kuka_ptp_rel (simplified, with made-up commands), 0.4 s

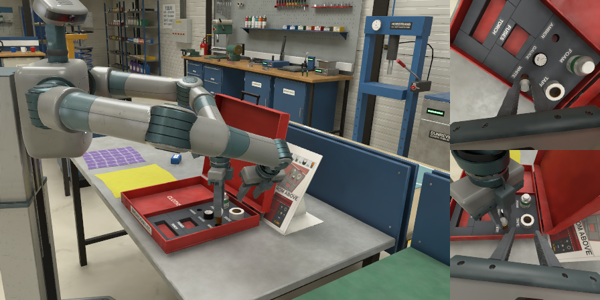R joints 93 44 -114 77 -38 63 -91, 653 -224 973, -15 64 -75, 97 23 0, 47. L joints 88 -9 -107 74 -88 73 -119, 566 -178 898, 0 -1 -100, 37 93 0, 27. Torso joints 765. Base. Camera 377 -1386 1513, 16 94 -31, 99 -16 2

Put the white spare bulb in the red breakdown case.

L: PTP_REL {A1 -0.77, A2 -0.10, A3 -0.51, A4 -0.24, A5 -0.58, A6 -0.57, A7 0.07}
L: GRIP(24.1)
